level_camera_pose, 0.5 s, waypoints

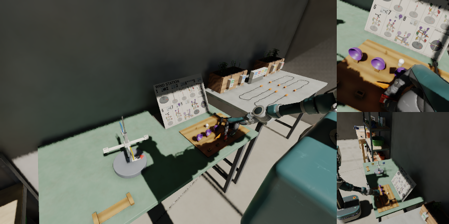R 359 627 702, -28 94 -19, -57 0 82, 0, tips 15 37 125, 24 51 126, 7 53 125, -10 40 65, -21 39 58. Base. Camera 683, 1 56 83, 100 -2 0
R590657426472594481443500582000t500500500i500500500m500500500r500500500l500500500 B500500500

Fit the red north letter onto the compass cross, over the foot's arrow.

R590649426473594481443501582000t502515495i498491497m499492497r500500496l501501496
